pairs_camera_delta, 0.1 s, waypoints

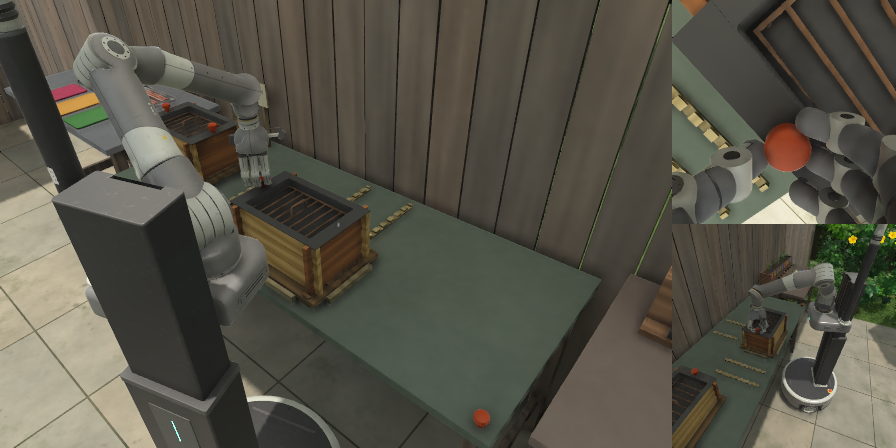R -242 -145 1516, 5 80 60, 10 59 -80, 25, tips 0 -23 176, 30 17 177, 0 25 178, -30 16 176. Base. Camera 1016, -4 -80 -59

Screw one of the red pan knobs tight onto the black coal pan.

position x=+1 y=+0 z=+2 rotation rx=+0.5 ry=+10.8 rz=+7.9 grip=-15 thumb thumb_x=+0 thumb_y=+9 thumb_z=-3 index index_x=+0 index_y=+0 index_z=+0 middle middle_x=+0 middle_y=-14 middle_z=-4 ring ring_x=+0 ring_y=+0 ring_z=+0 | base forward=+0 left=+0 turn_left=+0.0
